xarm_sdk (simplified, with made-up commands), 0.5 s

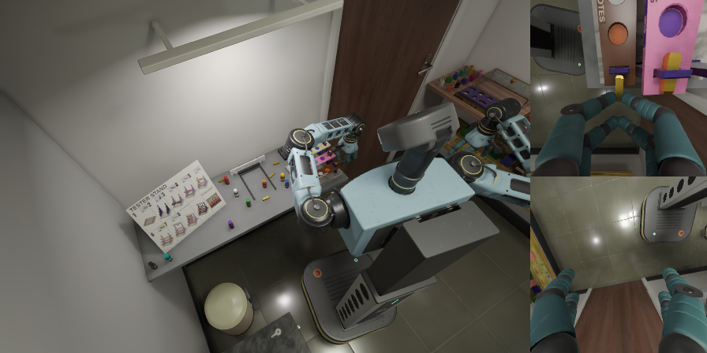R 193 -453 214, 0 1 -100, 2 100 1, 112, tips 19 -66 131, 19 66 131, -19 66 131, -19 -66 131. L 437 -93 70, 0 2 -100, 98 18 0, 4, tips 18 10 130, 19 -10 130, -19 -5 128, -19 5 129. Base. Camera -241 421 1061, 58 -11 -81, -29 -95 -8
right.set_servo_cartesian([193.1, -452.6, 214.5, 179.7, 0.1, 179.1])
right.set_gripper_position(850)
right.move_thumb(18.6, -65.9, 131.1)
right.move_index(18.6, 65.8, 131.2)
right.move_middle(-18.6, 65.7, 131.2)
right.move_ring(-18.6, -65.8, 131.2)
left.set_servo_cartesian([437.4, -92.7, 69.5, 179.7, -1.3, 100.4])
left.set_gripper_position(28)
left.move_thumb(18.2, 10.0, 130.0)
left.move_index(18.6, -9.9, 130.3)
left.move_middle(-18.6, -5.5, 128.5)
left.move_ring(-18.6, 5.3, 128.6)
base.move(0.0, 0.0, 0.0)

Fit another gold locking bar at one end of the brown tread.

right.set_servo_cartesian([193.1, -452.7, 214.5, 179.8, 0.1, 179.1])
right.move_thumb(18.6, -65.8, 131.2)
right.move_index(18.6, 65.7, 131.2)
right.move_ring(-18.6, -65.7, 131.2)
left.set_servo_cartesian([436.5, -86.5, 68.8, 179.8, -1.4, 100.2])
left.set_gripper_position(0)
left.move_thumb(18.2, -3.1, 123.9)
left.move_index(18.6, 10.9, 119.5)
left.move_middle(-18.6, 9.5, 120.5)
left.move_ring(-18.6, -9.7, 120.6)
